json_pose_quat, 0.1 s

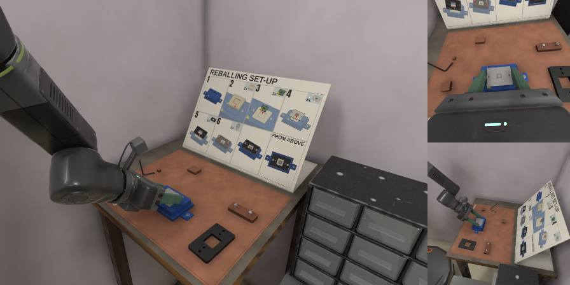R 445 338 38, 76 23 -60, 29 -96 0, 57. Base. Camera 276 -117 402, 50 75 -44, 83 -55 0
{"arm": {"position": [0.445, 0.338, 0.038], "rotation": [0.065, -0.886, -0.129, -0.440], "gripper": 0.057}, "base": [0.000, 0.000, 0.000]}

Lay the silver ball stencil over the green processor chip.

{"arm": {"position": [0.446, 0.338, 0.037], "rotation": [0.060, -0.888, -0.132, -0.437], "gripper": 0.072}}
